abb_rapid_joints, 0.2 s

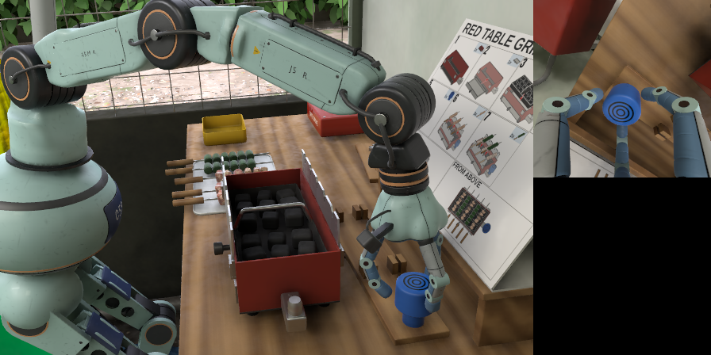R joints 41 63 39 7 62 -142, 532 -487 70, 12 -11 -99, -14 98 -12, 62, tips 0 -39 146, 34 20 146, -34 19 147. Torso joints 252. Base. Camera 279 -1024 507, 10 90 -42, 99 -13 -5
MoveAbsJ [41.4,62.7,38.9,6.6,62.3,-141.8], vmax, fine, tool0;
g_MoveTo 62.2;
Set_thumb [0.0,-38.8,146.5];
Set_index [34.2,19.5,146.5];
Set_middle [-33.9,19.5,146.7];
Set_torso [251.6];
Set_base [0.0,0.0,0.0];

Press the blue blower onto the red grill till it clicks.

MoveAbsJ [41.3,62.8,39.5,6.7,61.5,-141.9], vmax, fine, tool0;
g_MoveTo 26.9;
Set_thumb [0.0,-26.5,144.0];
Set_index [18.5,11.0,141.9];
Set_middle [-18.3,10.4,142.1];
